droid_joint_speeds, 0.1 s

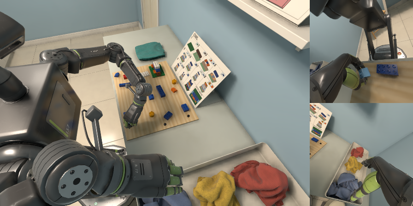R joints 3 124 27 128 -74 64 -128, 370 -263 414, 0 0 -100, 100 0 0, 96, tips 15 -12 123, 21 106 124, 4 106 125, -13 107 122, -28 104 102. L joints 62 43 -86 109 102 -74 -81, 301 103 59, 1 0 -100, 77 64 0, 26, tips 15 -27 124, 24 -67 125, 6 -67 125, -10 -40 59, -21 -40 54. Torso joints 436. Base. Camera 377 -349 820, 7 59 -80, 99 -16 -3

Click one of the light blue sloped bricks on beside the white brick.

[-0.01, -0.02, -0.03, 0.04, -0.05, -0.03, 0.04, 0.00, 0.000, 0.000, 0.000, 0.000, 0.000, 0.000, 0.000, 0.000, 0.000, 0.000, 0.000, 0.000, 0.000, 0.000, 0.000, 0.09, 0.50, -0.02, 0.06, 0.14, 0.35, 0.23, 0.89, 0.000, 0.000, 0.000, 0.000, 0.000, 0.000, 0.000, 0.000, 0.000, 0.000, 0.000, 0.000, 0.000, 0.000, 0.000, 0.018, 0.000, 0.000, 0.00]
